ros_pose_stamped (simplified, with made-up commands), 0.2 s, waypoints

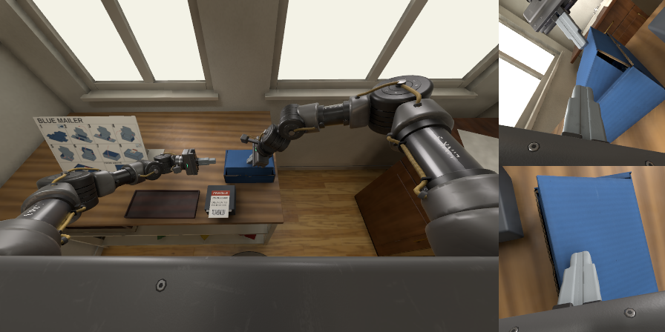R 543 -1 933, 19 42 -89, 98 -1 21, 0. L 554 163 918, 10 -99 -4, -36 0 -93, 0. Base. Head 0 56. Camera 121 0 1519, 56 0 -83, 0 -100 0
right_pose: {position: {x: 0.5428, y: -0.0014, z: 0.9331}, orientation: {x: -0.673, y: -0.701, z: -0.224, w: 0.079}}
right_gripper: {position: 0.0000}
left_pose: {position: {x: 0.5544, y: 0.1627, z: 0.9180}, orientation: {x: 0.169, y: -0.701, z: 0.687, w: 0.091}}
left_gripper: {position: 0.0000}
base: {forward: 0.0000, left: 0.0000, turn_left: 0.000}
head: {pan: 0.002, tilt: 0.976}

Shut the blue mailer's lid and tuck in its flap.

right_pose: {position: {x: 0.5370, y: -0.0013, z: 0.9160}, orientation: {x: -0.673, y: -0.701, z: -0.223, w: 0.079}}
right_gripper: {position: 0.0003}
left_pose: {position: {x: 0.5545, y: 0.1828, z: 0.9338}, orientation: {x: 0.168, y: -0.701, z: 0.687, w: 0.092}}
left_gripper: {position: 0.0001}
base: {forward: 0.0001, left: 0.0000, turn_left: 0.000}
